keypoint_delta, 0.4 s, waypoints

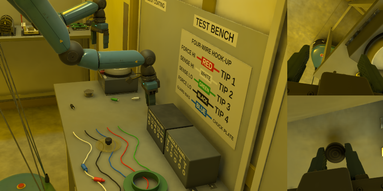R 66 655 1295, 13 99 4, 30 0 -95, 37. L -221 513 1728, 0 100 0, 72 0 -70, 94. Base. Camera 709, 2 43 90, 100 -5 0

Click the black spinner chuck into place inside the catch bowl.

R465447556502500491496500511 L499499500
